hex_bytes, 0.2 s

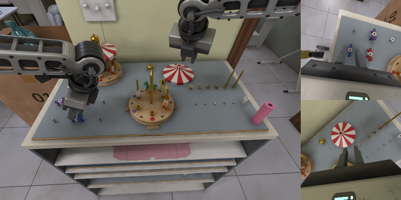R 127 271 431, 17 89 42, 92 0 -38, 20. L -238 363 280, -50 86 -3, -5 0 100, 26. Base. Head -2 48. Camera 431, 0 74 67, 100 0 0

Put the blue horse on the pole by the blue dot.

87BA318C68D36AE624D0F7FA7FD8017FB8037F4C2B800800800800800
